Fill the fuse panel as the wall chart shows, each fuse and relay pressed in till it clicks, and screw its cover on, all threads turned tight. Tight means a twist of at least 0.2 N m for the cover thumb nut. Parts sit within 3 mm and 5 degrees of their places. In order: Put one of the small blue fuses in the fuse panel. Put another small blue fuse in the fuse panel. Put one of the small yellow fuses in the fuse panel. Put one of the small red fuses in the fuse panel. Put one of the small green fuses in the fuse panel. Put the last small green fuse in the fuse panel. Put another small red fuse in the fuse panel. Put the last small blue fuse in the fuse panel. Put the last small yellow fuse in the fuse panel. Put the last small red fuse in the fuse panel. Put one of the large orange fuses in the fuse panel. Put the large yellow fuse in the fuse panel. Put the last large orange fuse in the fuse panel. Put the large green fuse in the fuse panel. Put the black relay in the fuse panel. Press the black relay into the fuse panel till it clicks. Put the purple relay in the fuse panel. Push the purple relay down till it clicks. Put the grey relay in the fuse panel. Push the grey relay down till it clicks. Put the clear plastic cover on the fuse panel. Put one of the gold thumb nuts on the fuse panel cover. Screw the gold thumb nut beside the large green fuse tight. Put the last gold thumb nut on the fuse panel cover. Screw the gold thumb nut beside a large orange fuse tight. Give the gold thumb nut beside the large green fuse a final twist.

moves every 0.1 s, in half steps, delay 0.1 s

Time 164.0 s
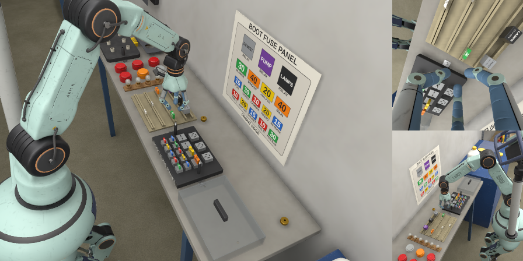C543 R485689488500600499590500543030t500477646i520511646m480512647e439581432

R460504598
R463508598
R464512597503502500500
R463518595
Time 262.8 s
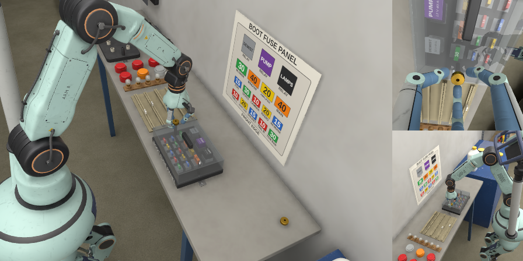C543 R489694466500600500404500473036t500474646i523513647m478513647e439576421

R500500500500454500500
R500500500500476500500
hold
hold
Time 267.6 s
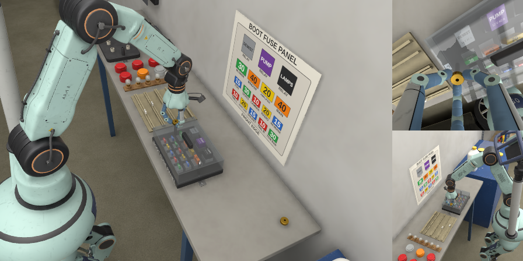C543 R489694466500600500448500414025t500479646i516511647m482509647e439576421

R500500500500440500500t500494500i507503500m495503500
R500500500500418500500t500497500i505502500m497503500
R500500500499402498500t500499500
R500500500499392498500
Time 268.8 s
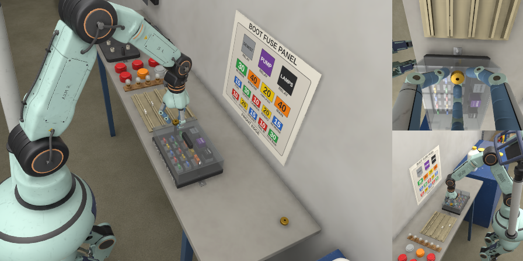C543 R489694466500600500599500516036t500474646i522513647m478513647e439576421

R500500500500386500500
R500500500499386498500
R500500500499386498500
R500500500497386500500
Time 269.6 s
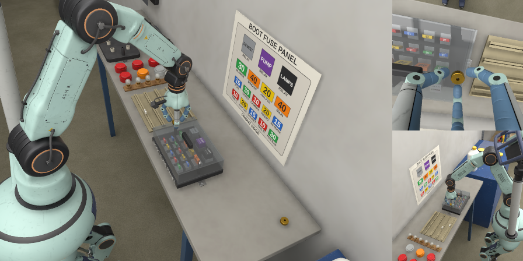C543 R489694466500600500472500596036t500474646i522513647m478513647e439576421

R500500500499384498500
R500500500497386500500
R500500500497388500500
R500500500500386500500
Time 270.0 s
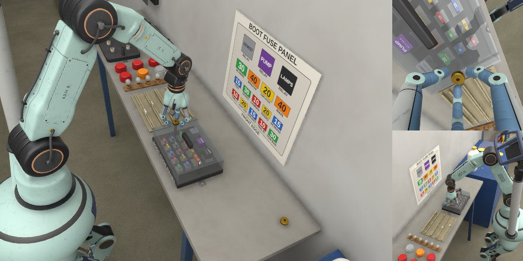C543 R489694466500600499409501542036t500474646i522513647m478513647e439576421

R500500500500386500500
R500500500500396500500
R500500500500410500500
R500500500499430498500
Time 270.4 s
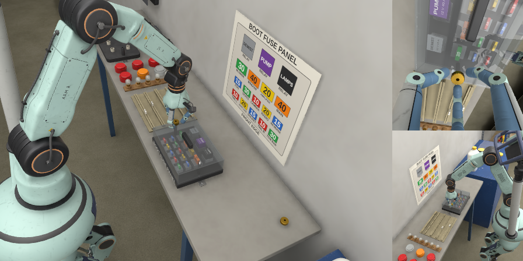C543 R489694466500600500406500466036t500474646i522513647m478513647e439576421

R500500500499454498500
R500500500500476500500
hold
R500500500500498500500
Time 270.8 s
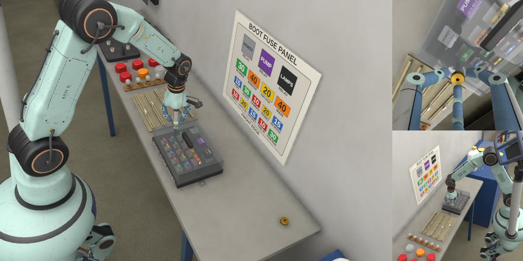C543 R489694466500600500415500447036t500474646i522513647m478513647e439576421

hold
hold
R500500500500502500500t500505500i496497500m505497500
R500500500500504500500
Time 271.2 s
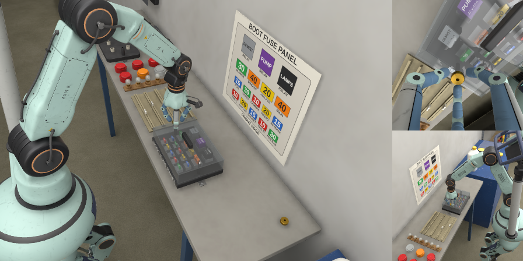C543 R489694466500600500415500447034t500476646i522513647m478512647e439576421

R500500500500504500500t500505500i495497500m505497500
R500500500500506500500t500505500i495497500m505497500
R500500500500514500500t500505500i495497500m505497500
R500500500500524500500t500501500i499499499m502499499
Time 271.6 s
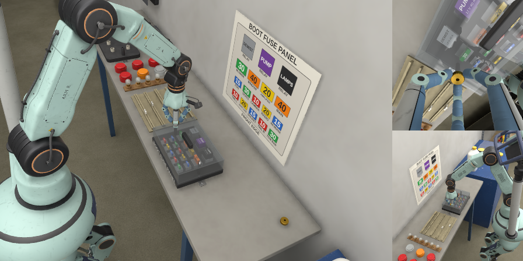C543 R489694466500600500412500452023t500481647i517509647m483510648e439576421

R500500500500540500500t500504498i493497497m507496496
R500500500501560502500t500509495i487494493m512492492
R500500500501582502500t500512494i483492491m516490491
R502500499500598500500m515490492
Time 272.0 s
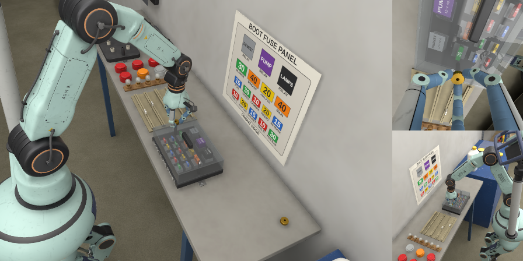C543 R489694466500600500400500493020t500482646i516509646m485509646e440576421

R500498500500608500500
R500498500500614500500i485492492
R500500500502616499500m514491492
R500498500502612499500
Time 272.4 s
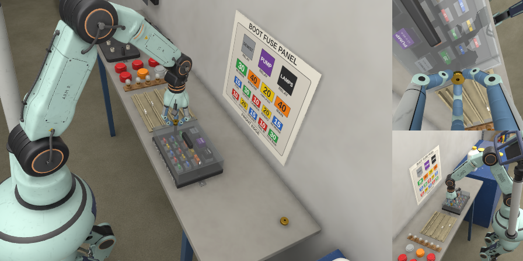C543 R489694466500600500427501569020t500482646i516509646m485509647e439576421

R500498500501614502500
R500500500501612502500
R500498500501612502500
R500498500500614500500
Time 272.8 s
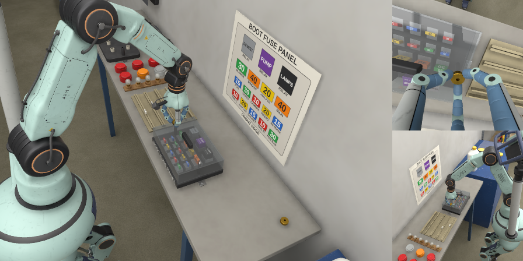C543 R489694466500600500503500600020t500482646i516509646m485509646e440576421

R500498500500614500500
R500498500502612499500
R500498500503612500500
R500498500501614502500
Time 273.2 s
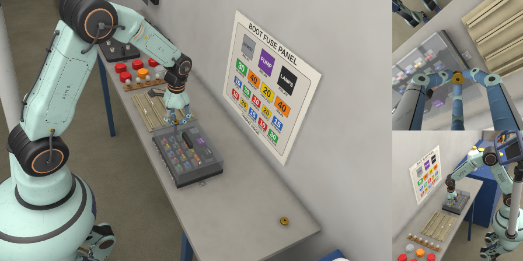C543 R489694466500600500577500564020t500482646i516509646m485509646e439576421

R500498500501614502500
R500498500500612500500
R500498500502614499500
R500498500502612499500
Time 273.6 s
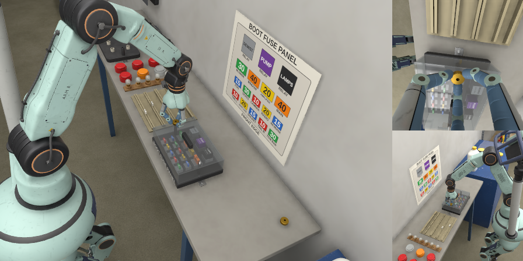C543 R489694466500600500599500485020t500482646i516509646m485509646e439576421

R502498499501614502500
R502498499501614502500
R500498500500614500500
R500498500500614500500
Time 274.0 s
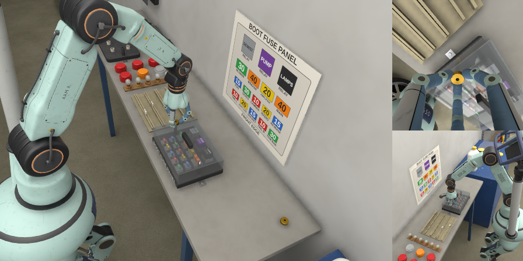C543 R489694466500600500553500415020t500482646i516509646m485509646e440576421

R500498500502612499500
R500498500502612499500i484493492m513490492
R500498500500602500500
R502498499501590502500
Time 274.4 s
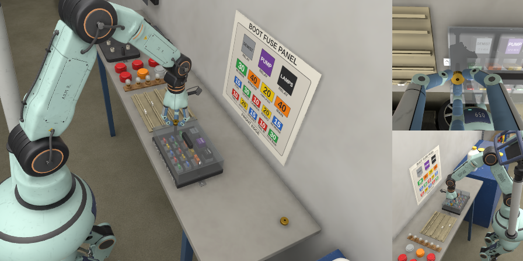C543 R489694466500600500476500403020t500482646i516509646m484508646e439576421

R500498500500570500500
R500498500500546500500
R500498500500524500500
hold
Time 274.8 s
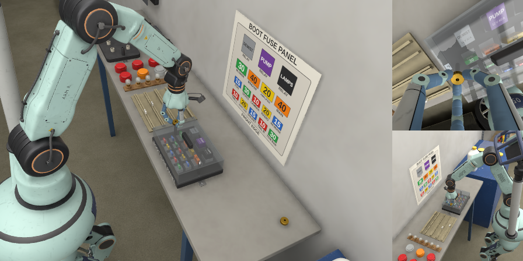C543 R489694466500600500441500419020t500482646i515509646m484508646e440576421

hold
R500498500500500500500
Ri486492492m515492492
Rt500506498i492496497m508496497
R500498500500498500500t500499500i499500500m500499500
R500498500500492500500t500498500i502501500m498501500
R500498500500484500500t500496500i503502500m497502500
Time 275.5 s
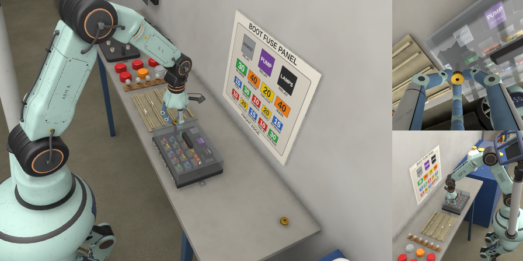C543 R489694466500600500443500418024t500480646i517510647m482509647e439576421

R500500500500468500500t500494499i505503499m495504499
R500500500500450500500t500495500
R500500500500428500500
R500500500499410498500
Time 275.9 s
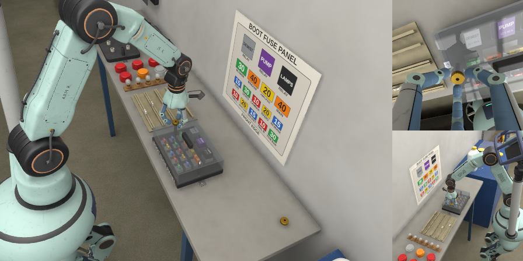C543 R489694466500600500476500403034t500475646i521513646m478512646e439576421

R500500500499398498500
R500500500500390500500
R500500500500388500500
R500500500500384500500
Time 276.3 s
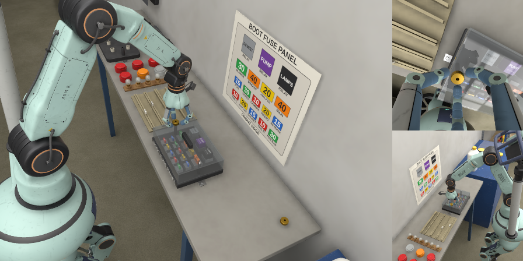C543 R489694466500600501554500416035t500475646i522513646m477513646e439576421

R500500500497386500500
R500500500499388498500
R500500500500388500500
R502500499498388501500
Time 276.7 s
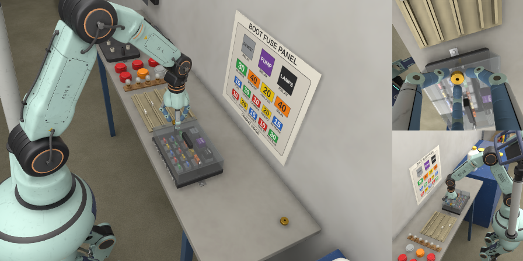C543 R489694466500600500599500484035t500475646i522513646m477513646e439576421

R500500500497384500500
R500500500499388498500
R500500500500388500500
R500500500500386500500
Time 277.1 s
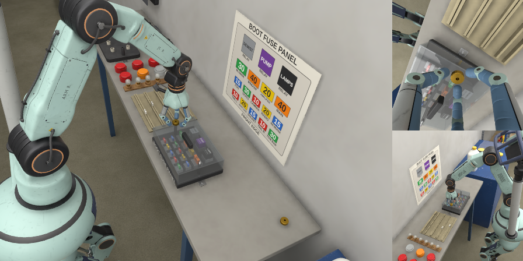C543 R489694466500600500577500564035t500475646i522513646m477513646e439576421

R500500500500386500500
R500500500499388498500
R500500500499386498500
R500500500497386500500
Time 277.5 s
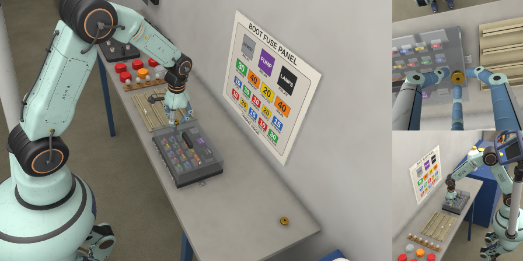C543 R489694466500600500503500600035t500475646i522513646m477513646e439576421

R500500500497384500500
R500500500500386500500
R500500500500388500500
R500500500499388498500
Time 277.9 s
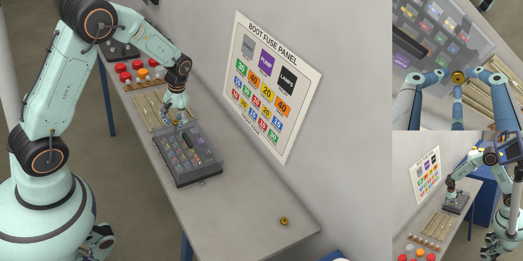C543 R489694466500600500427500568035t500475646i522513646m477513646e440576421

R500500500499386498500
R500500500500386500500
R500500500500392500500
R500500500499404498500
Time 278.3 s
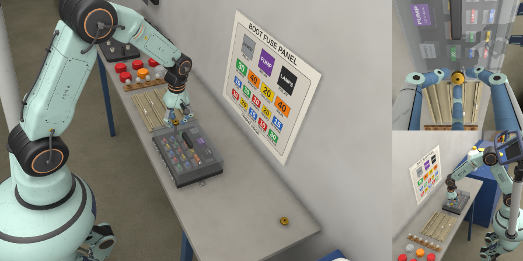C543 R489694466500600500400500491035t500475646i522513646m477513646e439576421

R500500500499420498500
R500500500500440500500
R500500500500466500500
R500500500500486500500
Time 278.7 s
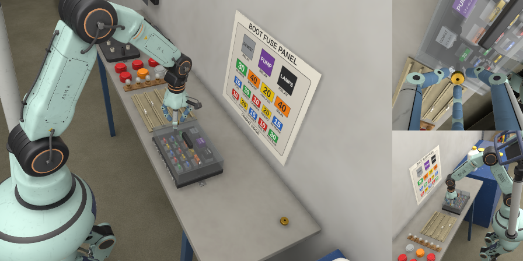C543 R489694466500600500415500448035t500475646i522513646m477513646e439576421

hold
hold
Rt500504500i497498500m504498500
R500500500500502500500
R500500500500504500500t500504500i497498500
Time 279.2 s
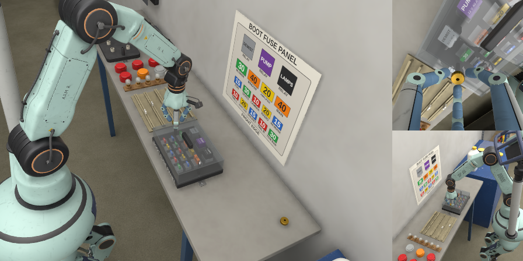C543 R489694466500600500415500447030t500477646i520512646m480512646e439576421

R500500500500506500500t500504500i497498500m504498500
R500500500500514500500t500504500i497498500m504498500
R500500500500524500500t500504500i497498500m504498500
R500500500500542500500t500499500i497498500m499500500
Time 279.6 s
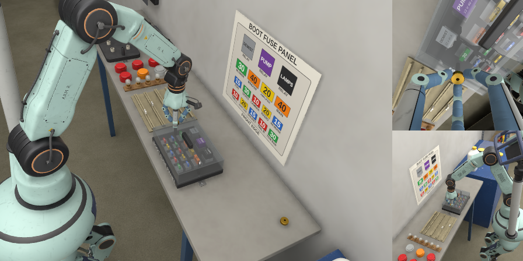C543 R489694466500600500410500457023t500481647i517510646m483510647e439576421

R500500500500560500500t500502499i498499499m503498499
R500500500500580500500t500506497i492497496m508495496
R500500500500598500500t500509496i489495494m511493494
R500500500501606502500t500509496i488494494m512492494
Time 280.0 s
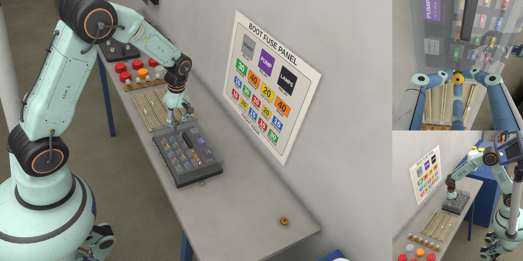C543 R489694466500600500401500512021t500482646i517508646m484510646e439576421

R500500500501614502500t500510496i487494494m512492494
R500498500500616500500t500511495i485493493m513491493
R500498500500612500500
R500500500503612500500
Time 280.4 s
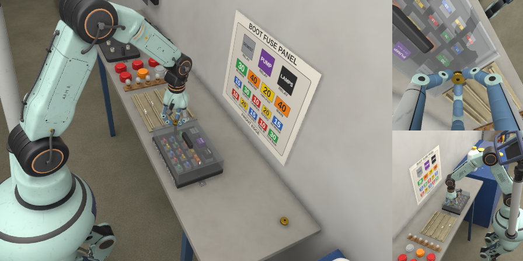C543 R489694466500600499443500582020t500482646i517508646m485510646e440576421

R500500500503614500500
R500498500500614500500
R501498502500614500500
R501498502501614502500
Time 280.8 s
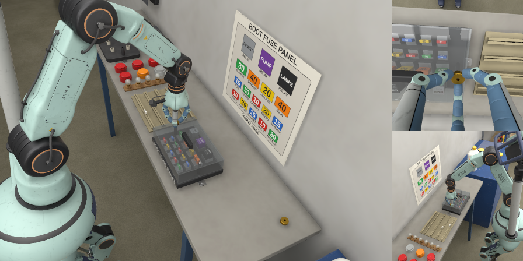C543 R489694466500600499525500597020t500482646i517508646m485510646e439576421

R500498500501612502500
R502500499500612500500
R500498500502614499500
R500498500502612499500
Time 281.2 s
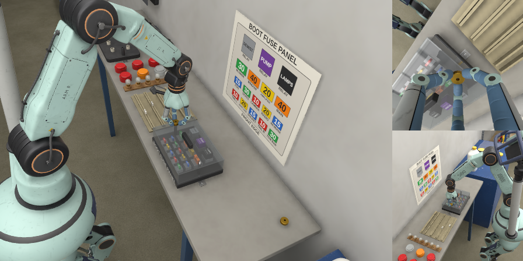C543 R489694466500600500589500546020t500482646i517508646m485510646e439576421

R502498499501614502500
R502498499501614502500
R502498499502614499500
R502498499502614499500
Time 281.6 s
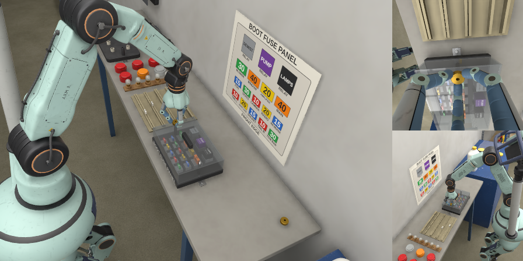C543 R489694466500600500593500464020t500482646i517508646m485509646e439576421

R502498499500614500500
R502498499501614502500
R500498500501612502500
R500498500500614500500
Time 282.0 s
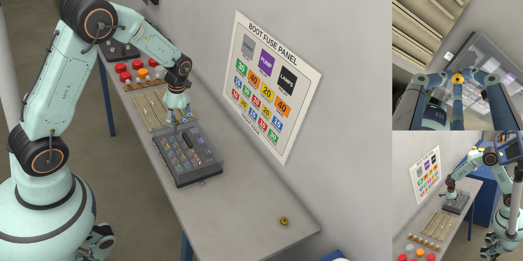C543 R489694466500600500534501406020t500482646i516507646m485509646e440576421

R500498500500612500500
R500498500502604499500
R502498499502592499500
R500498500500568500500
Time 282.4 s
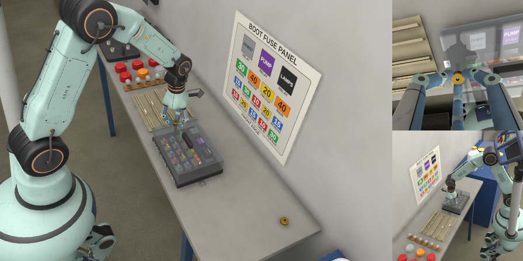C543 R489694466500600500460501408020t500482646i516508646m484510646e439576421

R500498500500548500500
R500498500500524500500t500510496i488495494m510492494
R500498500500508500500t500508497i490497495m508493495
hold
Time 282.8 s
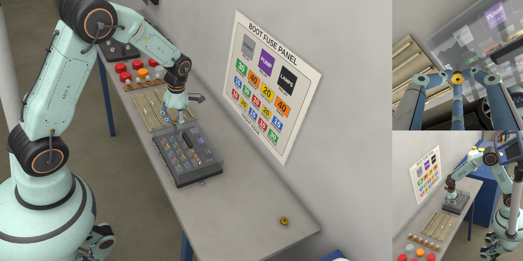C543 R489694466500600500440500420021t500482646i516508646m484510646e439576421

Ri490496495
Rm509493495
hold
R499498498
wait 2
Rt500504498i495497498m505497498
R499496498500498500500t500501500i500500501m501500500
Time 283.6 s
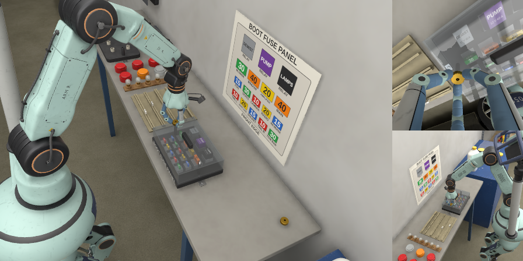C543 R489694466500600500441500420021t500482646i516508646m484509646e439576421

R500496500500488500500t500498500i502501500m498501500
R500498500500478500500t500496500i503502500m496502500
R500500500500460500500t500494499i505503499m495503499
R500500500500442500500t500495500i504503500m496503500
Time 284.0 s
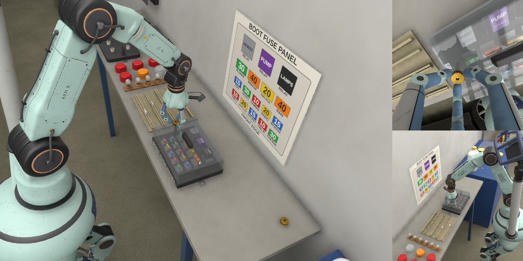C543 R489694466500600500455500411029t500477646i520510646m480511646e439576421

R500500500500422500500
R500500500499406498500
R500500500499394498500
R500500500497392500500i500501500
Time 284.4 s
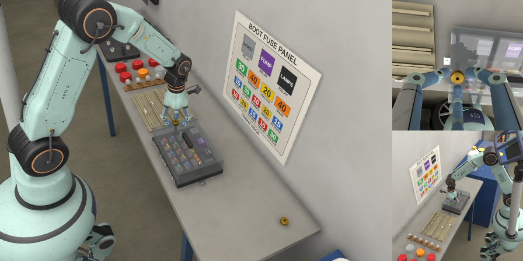C543 R489694466501600500521500402035t500475647i522512646m478513646e439576421

R500500500498392501500
R500500500500392500500
R500500500500392500500
R500500500499392498500
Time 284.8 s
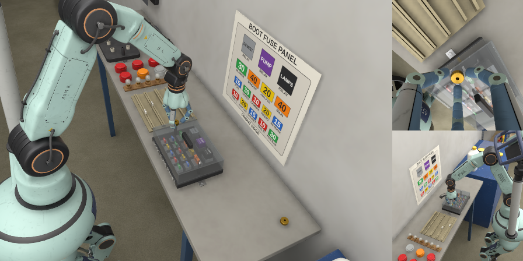C543 R489694466500600500585500447035t500474647i522513646m478513646e439576421

R500500500499388498500
R500500500500390500500
R500500500498392501500
R500500500497390500500
